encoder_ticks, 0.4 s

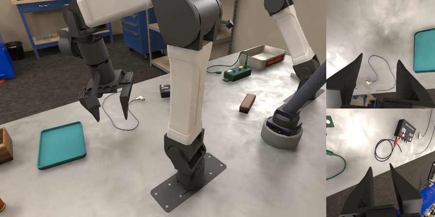R joints 11 36 60 78 59 10, 442 -134 134, 0 52 -86, -5 86 52, 38. L joints -18 -2 109 75 81 -60, 278 384 109, 2 -15 -99, 66 74 -10, 75. Camera -179 548 437, 67 -49 -56, -61 -79 -4
2169,2455,2731,2931,2725,2161,38,1841,2024,3284,2903,2973,1370,75

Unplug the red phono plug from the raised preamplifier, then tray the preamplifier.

2212,2503,2689,2856,2611,2219,35,1983,2050,3257,2904,2940,1331,75
